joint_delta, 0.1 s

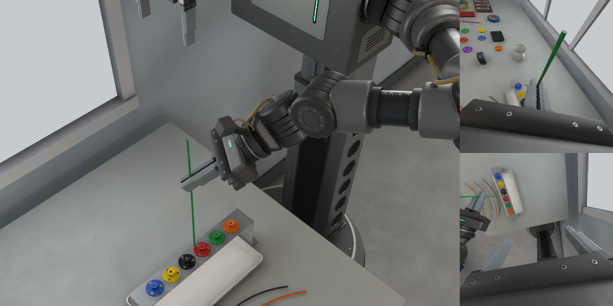R joints 138 -1 -102 84 -84 49 172, 458 -9 522, 0 0 -100, 0 -100 0, 110. L joints 110 48 -116 127 -29 -32 122, 577 169 338, 69 -44 -57, -54 -84 0, 3. Torso joints 864. Camera 960 657 1078, -48 -48 -73, -71 70 0

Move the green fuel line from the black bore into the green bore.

R500499499498500501498500 L516514501575466457548497
